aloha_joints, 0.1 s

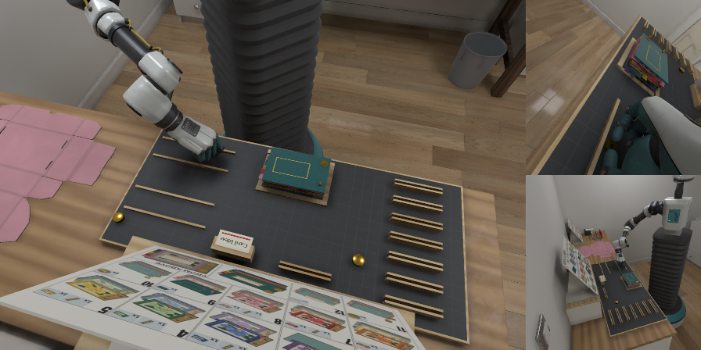R joints -22 53 110 71 -50 -39, 329 -361 15, 0 0 -100, 70 71 0, 5, tips 18 31 106, 19 59 108, 6 44 65, -10 42 58, -21 41 53. Torso joints 428. Base. Camera 862 -463 725, -48 24 -85, 48 88 -3
[-0.376, 0.922, 1.914, 1.240, -0.876, -0.688, 0.06, 0.018, 0.031, 0.106, 0.019, 0.059, 0.108, 0.006, 0.044, 0.065, -0.010, 0.042, 0.058, -0.021, 0.041, 0.053, 0.428, 0.000, 0.000, 0.000]

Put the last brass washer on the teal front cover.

[-0.304, 0.893, 1.947, 1.198, -0.968, -0.628, 0.02, 0.018, 0.033, 0.105, 0.019, 0.055, 0.106, 0.006, 0.045, 0.065, -0.010, 0.041, 0.058, -0.021, 0.041, 0.053, 0.428, 0.000, 0.000, 0.000]
